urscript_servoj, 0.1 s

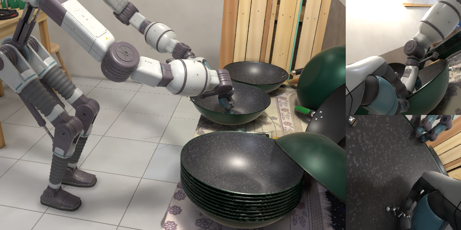R joints 80 12 -69 53 89 -42 -88, 842 100 557, 37 11 -92, -16 99 5, 7, tips 24 39 133, 26 78 135, 9 54 93. L joints 42 51 -41 97 -22 13 66, 699 195 656, 49 -46 -74, -54 51 -67, 0, tips 22 -54 151, 30 -71 153, 6 -72 154. Torso joints 393. Base. Camera 923 -1478 1347, -20 87 -46, 97 23 2
servoj([1.4028, 0.2087, -1.2026, 0.9270, 1.5611, -0.7306, -1.5400]) # right
rq_move(240) # right
set_thumb([0.024, 0.039, 0.133]) # right
set_index([0.026, 0.078, 0.135]) # right
set_middle([0.009, 0.054, 0.093]) # right
servoj([0.7351, 0.8847, -0.7134, 1.6849, -0.3806, 0.2254, 1.1559]) # left
rq_move(255) # left
set_thumb([0.022, -0.054, 0.151]) # left
set_index([0.030, -0.071, 0.153]) # left
set_middle([0.006, -0.072, 0.154]) # left
set_torso([0.393])
set_base([0.000, 0.000, 0.0000])

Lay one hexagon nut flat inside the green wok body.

servoj([1.4028, 0.2087, -1.2019, 0.9271, 1.5598, -0.7314, -1.5391]) # right
rq_move(242) # right
set_thumb([0.024, 0.040, 0.134]) # right
set_index([0.026, 0.077, 0.135]) # right
servoj([0.7346, 0.8837, -0.7122, 1.6842, -0.3807, 0.2272, 1.1549]) # left
set_thumb([0.024, -0.069, 0.145]) # left
set_index([0.030, -0.055, 0.146]) # left
set_middle([0.006, -0.067, 0.151]) # left
set_base([0.000, 0.000, 0.0001])
